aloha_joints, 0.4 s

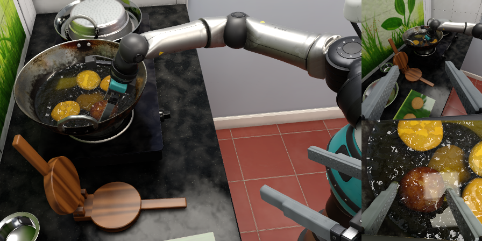R joints 73 53 -68 75 -113 72 29, 568 -344 161, 43 -5 -90, -14 -99 -1, 80. L joints 65 86 -6 129 -49 66 4, 274 144 520, 50 -77 -39, -84 -55 1, 80. Torso joints 355. Camera 444 385 915, -8 -66 -75, -99 12 0
[1.130, 1.499, -0.107, 2.259, -0.846, 1.151, 0.063, 1.00, 1.271, 0.931, -1.193, 1.315, -1.977, 1.258, 0.509, 1.00, 0.355]

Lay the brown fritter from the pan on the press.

[1.146, 1.483, -0.116, 2.258, -0.859, 1.161, 0.075, 1.00, 1.258, 0.927, -1.198, 1.275, -1.978, 1.237, 0.480, 0.63, 0.355]
